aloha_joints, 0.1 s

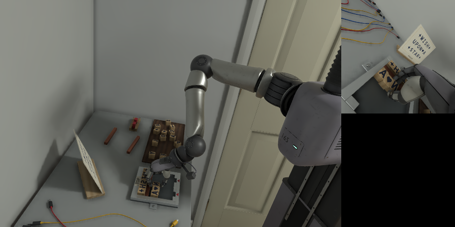R joints 95 47 42 119 24 65 -58, 451 -163 829, 5 -1 -100, 95 -32 5, 24, tips 12 21 105, 20 57 105, 6 57 105, -8 36 47. Torso joints 822. Base. Camera 681 500 1495, -30 -82 -48, -95 27 14
[1.664, 0.822, 0.741, 2.084, 0.417, 1.133, -1.015, 0.29, 0.012, 0.021, 0.105, 0.020, 0.057, 0.105, 0.006, 0.057, 0.105, -0.008, 0.036, 0.047, 0.822, 0.000, 0.000, 0.000]

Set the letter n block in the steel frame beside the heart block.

[1.672, 0.825, 0.740, 2.090, 0.422, 1.134, -1.020, 0.33, 0.013, 0.020, 0.104, 0.020, 0.059, 0.105, 0.006, 0.059, 0.105, -0.008, 0.035, 0.047, 0.822, 0.000, 0.000, 0.000]
